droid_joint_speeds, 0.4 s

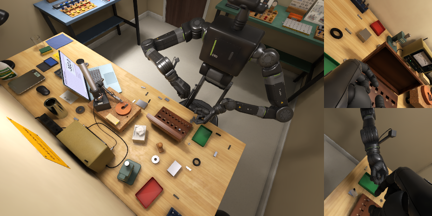R joints 66 40 -57 108 101 -74 -35, 393 -60 997, -3 13 -99, -9 99 13, 10, tips 15 29 124, 16 65 125, 7 44 74, -10 40 66, -22 39 59. L joints 27 48 -59 127 -1 -41 153, 421 44 914, 31 -92 -22, -84 -38 38, 9, tips 17 -29 105, 18 -61 107, 6 -44 66, -10 -42 58, -21 -41 53. Torso joints 304. Base. Camera 926 139 1712, -45 -29 -84, -59 80 4

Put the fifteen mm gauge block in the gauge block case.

[0.00, 0.00, 0.00, 0.00, 0.00, 0.00, 0.00, 0.89, 0.000, 0.000, 0.000, 0.000, 0.000, 0.000, 0.000, 0.000, 0.000, 0.000, 0.000, 0.000, 0.000, 0.000, 0.000, -0.46, -0.48, 0.25, -0.14, -0.33, 0.60, -0.19, 0.99, 0.000, -0.009, 0.002, 0.000, 0.011, 0.004, 0.000, 0.000, 0.022, 0.000, 0.003, 0.021, -0.001, 0.005, 0.017, 0.001, 0.000, 0.000, 0.000]
